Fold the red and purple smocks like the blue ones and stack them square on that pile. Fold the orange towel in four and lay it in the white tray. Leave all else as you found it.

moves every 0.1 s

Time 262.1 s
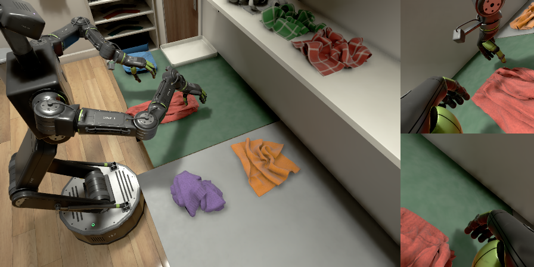C549 R491729505504600502591495541065t515507624i521587625m504587625r487587622l472587610e448684419 L431712529533594502406533493065t515493625i521413625m504413625r488412622l472411609e343674586

R474475481503492494500 L498501496501499496500
R466478476504490492500 L499501496501500496500
R462481474506488491500 L499502496500500496500
R461484474507488491500 L499502496500499496500
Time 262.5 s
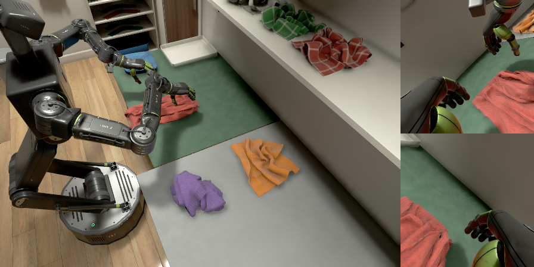C549 R477719495516598511582480554066t515506624i521587625m504587625r487588622l472590609e448684401 L431713528538592503408539492065t515493625i521413625m504413625r488412622l472411609e342677586

R462489476506490491500e493501459 L498502496501499496500
R465493479506491491500 L499501497501500496500
R467495481507492492500 L499502497500500495500
R468496482508493492500 L499503497500500495500
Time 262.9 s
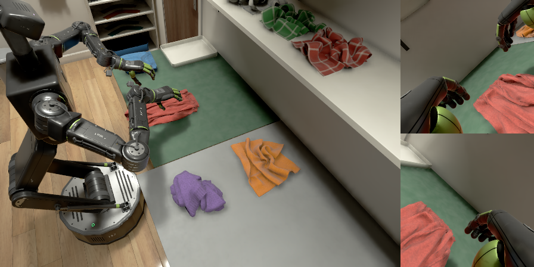C549 R462716486528593524570463561066t515506624i521587625m504587625r487588622l472590609e444685385 L431714527545589504411545492065t515493625i521413625m504413625r488412622l472411609e341680585

R471497483507494492500 L498503497501500496500
R475498486506495493500 L498501497501500496500
R481499490505497495500 L499501498500500497500
R487500493504498496500 L499501499500500498500
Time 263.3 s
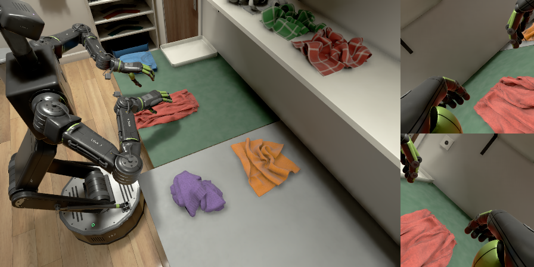C549 R453715481535587534562451561066t515506624i521587625m504587625r487588622l472590609e438689375 L430715526549587504413549492065t515493625i521413625m504413625r488412622l472411609e340683585

R493500496
hold
R499499500
hold
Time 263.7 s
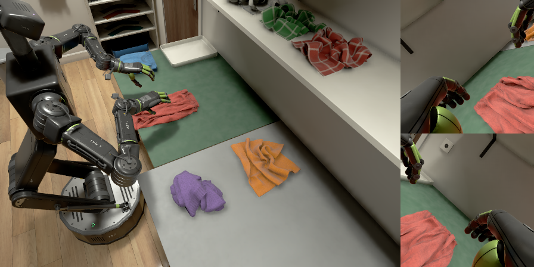C549 R452715481536587535561450561066t515506624i521587625m504587625r487588622l472590609e437690373 L430716526549587504414550492065t515493625i521413625m504413625r488412622l472411609e340683585

B499500500
B492500500
B478500500
B464501501
